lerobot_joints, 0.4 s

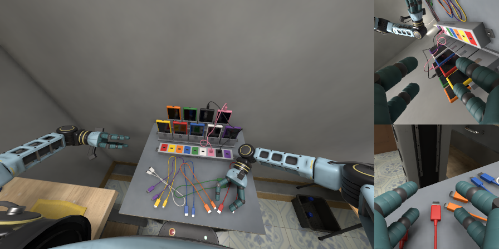R joints 65 43 -108 88 138 -85 -37, 250 -123 51, -83 44 -35, 46 89 3, 43, tips 19 -29 131, 19 30 131, -19 30 131, -19 -30 131. L joints 13 76 -37 77 161 -83 -152, 407 333 150, 11 -97 -21, 58 23 -78, 43, tips 19 30 131, 19 -29 131, -19 -30 131, -19 30 131. Torso joints 742. Base. Camera 132 12 620, 66 8 -75, 13 -99 0
{"right_j1.pos": 64.8, "right_j2.pos": 43.3, "right_j3.pos": -107.7, "right_j4.pos": 88.0, "right_j5.pos": 137.8, "right_j6.pos": -84.6, "right_j7.pos": -36.7, "right_grip.pos": 38, "right_thumb_x.pos": 18.6, "right_thumb_y.pos": -29.4, "right_thumb_z.pos": 131.2, "right_index_x.pos": 18.6, "right_index_y.pos": 29.6, "right_index_z.pos": 131.1, "right_middle_x.pos": -18.6, "right_middle_y.pos": 29.9, "right_middle_z.pos": 131.0, "right_ring_x.pos": -18.6, "right_ring_y.pos": -30.2, "right_ring_z.pos": 131.0, "left_j1.pos": 13.0, "left_j2.pos": 75.9, "left_j3.pos": -37.1, "left_j4.pos": 77.3, "left_j5.pos": 160.6, "left_j6.pos": -82.8, "left_j7.pos": -151.7, "left_grip.pos": 38, "left_thumb_x.pos": 18.5, "left_thumb_y.pos": 29.7, "left_thumb_z.pos": 131.1, "left_index_x.pos": 18.6, "left_index_y.pos": -29.4, "left_index_z.pos": 131.0, "left_middle_x.pos": -18.6, "left_middle_y.pos": -29.8, "left_middle_z.pos": 131.3, "left_ring_x.pos": -18.6, "left_ring_y.pos": 29.6, "left_ring_z.pos": 131.4, "t1.pos": 741.8, "forward.pos": 0.0, "left.pos": 0.0, "turn_left.pos": 0.0}

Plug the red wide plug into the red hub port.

{"right_j1.pos": 63.3, "right_j2.pos": 42.3, "right_j3.pos": -108.1, "right_j4.pos": 86.5, "right_j5.pos": 137.7, "right_j6.pos": -84.2, "right_j7.pos": -36.1, "right_grip.pos": 39, "right_thumb_x.pos": 18.6, "right_thumb_y.pos": -29.5, "right_thumb_z.pos": 131.2, "right_index_x.pos": 18.6, "right_index_y.pos": 29.8, "right_index_z.pos": 131.2, "right_middle_x.pos": -18.6, "right_middle_y.pos": 30.0, "right_middle_z.pos": 130.9, "right_ring_x.pos": -18.6, "right_ring_y.pos": -30.5, "right_ring_z.pos": 131.4, "left_j1.pos": 12.9, "left_j2.pos": 75.9, "left_j3.pos": -37.1, "left_j4.pos": 77.4, "left_j5.pos": 160.7, "left_j6.pos": -82.8, "left_j7.pos": -151.8, "left_grip.pos": 39, "left_thumb_x.pos": 18.5, "left_thumb_y.pos": 29.9, "left_thumb_z.pos": 131.1, "left_index_x.pos": 18.6, "left_index_y.pos": -29.7, "left_index_z.pos": 131.0, "left_middle_x.pos": -18.6, "left_middle_y.pos": -30.4, "left_middle_z.pos": 130.6, "left_ring_x.pos": -18.6, "left_ring_y.pos": 30.4, "left_ring_z.pos": 131.9, "t1.pos": 741.9, "forward.pos": -0.1, "left.pos": -0.1, "turn_left.pos": 0.0}
